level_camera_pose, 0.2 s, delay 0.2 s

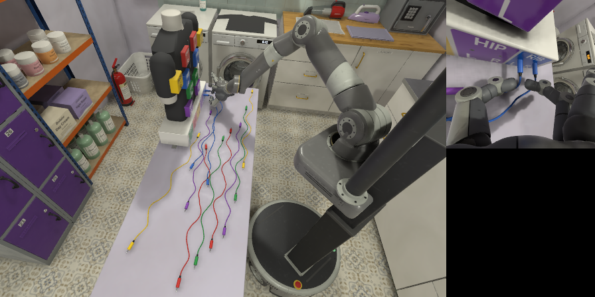R -43 835 1125, -53 65 54, 18 -54 82, 14, tips 0 -20 158, 30 125 157, 0 17 160, -30 123 159. Base. Camera 887, 3 76 64, 100 -3 0
R489709531447565554518446582014t500500500i500500500m500500500r500500500 B500500500

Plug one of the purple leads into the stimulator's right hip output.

R501705517464565566551454573014r500503498
